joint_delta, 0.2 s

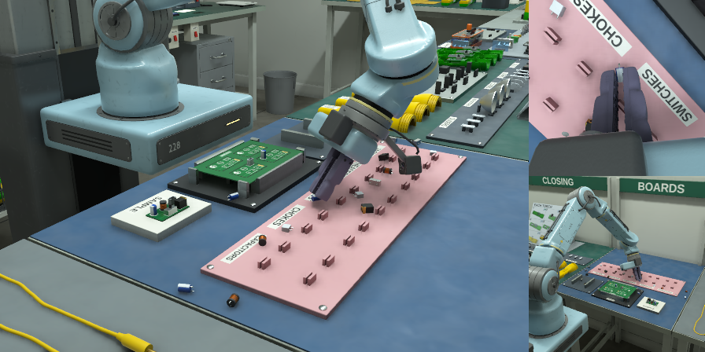R joints -12 53 -30 97 -24 57 105, 542 -162 24, -30 -46 -83, -83 55 0, 6. Torso joints 487. Base. Camera 839 -766 319, -50 78 -38, 84 54 0

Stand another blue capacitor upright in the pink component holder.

R541451546524511460477494 B500500500
